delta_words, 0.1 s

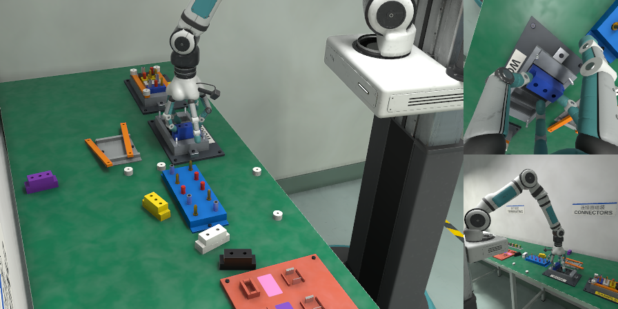R -102 808 1446, 0 100 0, -100 0 -8, 50, tips 0 -35 147, 94 -31 143, 21 32 147, -15 20 143, -94 -31 143. Base. Camera 884, 2 53 85, 100 -3 0

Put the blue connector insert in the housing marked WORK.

R down 12 close 13t500504498i497501502m498490497r497504501l503501502 B500500500
